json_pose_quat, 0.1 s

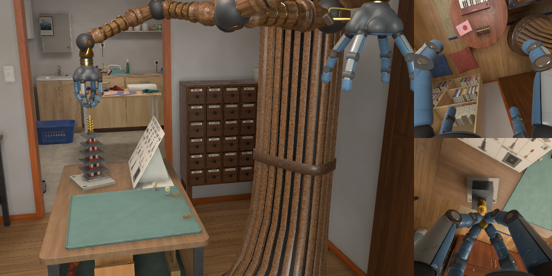R 480 -745 387, 0 0 -100, 79 61 0, 16, tips 0 -17 178, 17 0 178, 0 18 178, -18 0 178. L 471 564 607, 0 0 -100, 0 -100 0, 195, tips 0 110 179, 110 0 179, 0 -110 179, -110 0 179. Base. Camera 1467 983 721, -69 -67 -25, -70 72 1
{"right": {"position": [0.480, -0.745, 0.387], "rotation": [0.000, 0.443, 0.897, 0.002], "gripper": 0.016, "thumb": [0.000, -0.017, 0.178], "index": [0.017, 0.000, 0.178], "middle": [0.000, 0.018, 0.178], "ring": [-0.018, 0.000, 0.178]}, "left": {"position": [0.471, 0.564, 0.607], "rotation": [0.000, 1.000, 0.000, 0.000], "gripper": 0.195, "thumb": [0.000, 0.110, 0.179], "index": [0.110, 0.000, 0.179], "middle": [0.000, -0.110, 0.179], "ring": [-0.110, 0.000, 0.179]}, "base": [0.000, 0.000, 0.000]}

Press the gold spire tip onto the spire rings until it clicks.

{"right": {"position": [0.479, -0.747, 0.385], "rotation": [0.000, 0.442, 0.897, 0.001], "gripper": 0.001, "thumb": [0.000, -0.004, 0.171], "index": [-0.002, -0.001, 0.167], "middle": [0.000, -0.002, 0.166], "ring": [0.002, 0.001, 0.166]}, "left": {"position": [0.471, 0.563, 0.607]}}
